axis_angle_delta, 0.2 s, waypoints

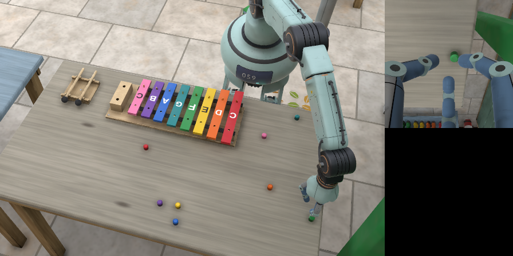R 585 281 65, -1 -1 -100, 49 87 -1, 31, tips 0 -24 147, 20 11 146, -20 11 146. Base. Camera 1243 63 1235, -58 -16 -80, -26 97 0

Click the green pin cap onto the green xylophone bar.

position: 1.2 1.1 0.0; rotation: 0.55 -0.83 -0.11 0.7; gripper: 3.1; thumb: 0.0 -0.1 0.0; index: 0.0 0.0 0.0; middle: 0.0 0.0 0.0
base: 0.0 0.0 0.0
